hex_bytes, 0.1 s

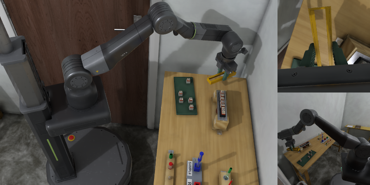R 420 1171 1035, 0 100 0, 42 0 -91, 34. Base. Camera 1274, 0 78 62, 100 1 0

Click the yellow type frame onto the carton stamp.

7A686F7A6801806721FFF800800800
